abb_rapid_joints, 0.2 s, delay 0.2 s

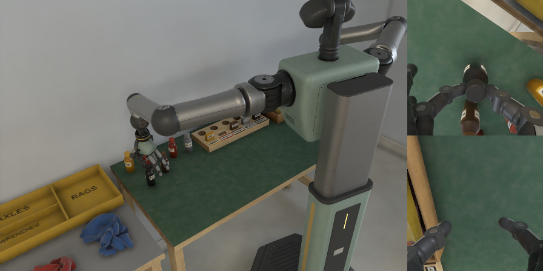R joints 106 60 -116 118 -76 1 -47, 446 -317 149, 0 0 -100, -97 -22 0, 61, tips 0 -40 145, 23 101 131, 0 39 147, -23 103 129. L joints 91 95 -103 92 -78 -1 -54, 344 630 109, 0 1 -100, 78 63 0, 20, tips 0 20 144, 23 -80 144, 0 -17 145, -23 -86 142. Torso joints 774. Base. Camera -879 807 1083, 78 -28 -57, -37 -93 -6
T_ROB_R: MoveAbsJ [105.7,60.5,-115.7,118.0,-75.8,1.1,-47.0], vmax, fine, tool0;
T_ROB_R: g_MoveTo 61.3;
T_ROB_R: Set_thumb [0.0,-40.3,144.9];
T_ROB_R: Set_index [23.0,101.1,130.6];
T_ROB_R: Set_middle [0.0,38.7,146.5];
T_ROB_R: Set_ring [-23.0,102.5,129.3];
T_ROB_L: MoveAbsJ [90.6,95.2,-102.8,92.4,-77.8,-0.9,-53.7], vmax, fine, tool0;
T_ROB_L: g_MoveTo 19.9;
T_ROB_L: Set_thumb [0.0,20.5,144.0];
T_ROB_L: Set_index [23.0,-80.2,143.9];
T_ROB_L: Set_middle [0.0,-17.2,145.2];
T_ROB_L: Set_ring [-23.0,-86.2,141.7];
Set_torso [773.6];
Set_base [0.0,0.0,0.0];

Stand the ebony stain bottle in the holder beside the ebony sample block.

T_ROB_R: g_MoveTo 61.8;
T_ROB_R: Set_index [23.0,103.6,128.2];
T_ROB_R: Set_middle [0.0,39.9,146.5];
T_ROB_R: Set_ring [-23.0,102.8,129.3];
T_ROB_L: MoveAbsJ [91.2,96.5,-100.1,100.3,-81.4,-2.0,-49.6], vmax, fine, tool0;
T_ROB_L: g_MoveTo 5.2;
T_ROB_L: Set_thumb [0.0,6.6,139.1];
T_ROB_L: Set_index [23.0,-78.4,145.1];
T_ROB_L: Set_middle [0.0,3.6,136.5];
T_ROB_L: Set_ring [-23.0,-86.4,141.7];
